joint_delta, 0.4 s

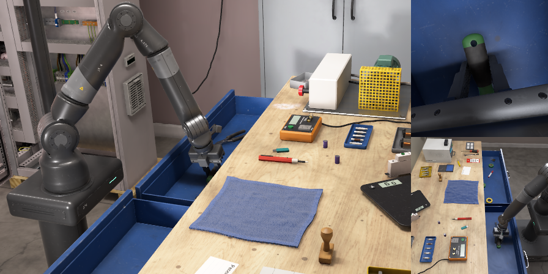R joints -41 33 -15 127 77 23 45, 461 277 19, 10 34 -94, 99 -1 11, 33. Camera 1167 -1429 989, -36 84 -41, 93 36 -7

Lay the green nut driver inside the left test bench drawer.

R496503497499493500509519
